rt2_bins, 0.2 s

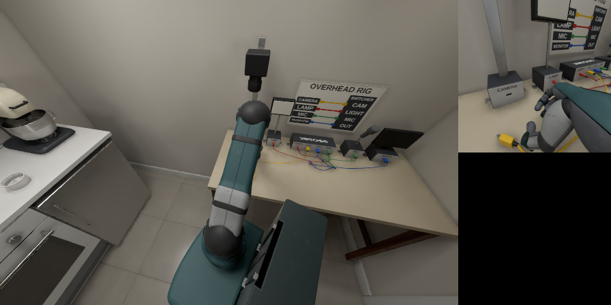R 225 -580 906, 57 -30 -77, -47 -88 0, 15, tips 17 26 107, 17 68 108, 6 43 74. Base. Head -59 47. Camera -19 104 1629, 36 -59 -73, -86 -52 0

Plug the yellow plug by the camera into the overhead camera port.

0 127 128 128 128 128 128 216 128 128 128 128 128 128 128 128 128 120 128 139 128 128
